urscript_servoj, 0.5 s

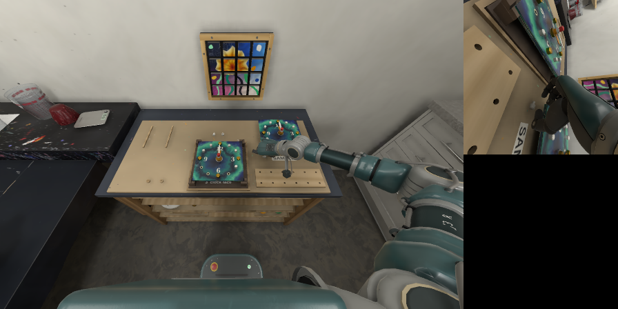R joints 63 55 -92 94 72 -22 -43, 578 -163 834, 46 -11 -88, 24 97 1, 16, tips 17 25 106, 17 69 107, 6 44 74, -10 40 66, -21 39 59. Torso joints 742. Base. Head 0 54. Camera 127 -4 1454, 59 0 -81, 0 -100 0
servoj([1.0986, 0.9540, -1.6137, 1.6419, 1.2645, -0.3781, -0.7467])
rq_move(211)
set_thumb([0.017, 0.025, 0.106])
set_index([0.017, 0.069, 0.107])
set_middle([0.006, 0.044, 0.074])
set_ring([-0.010, 0.040, 0.066])
set_little([-0.021, 0.039, 0.059])
set_torso([0.742])
set_base([0.000, 0.000, 0.0000])
set_head([-0.0014, 0.9410])

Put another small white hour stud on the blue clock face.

servoj([1.0827, 0.9575, -1.6204, 1.6279, 1.2819, -0.3552, -0.7770])
rq_move(210)
set_thumb([0.018, 0.025, 0.107])
set_index([0.017, 0.069, 0.108])
set_middle([0.006, 0.044, 0.073])
set_little([-0.021, 0.039, 0.060])
set_base([0.000, 0.000, -0.0002])
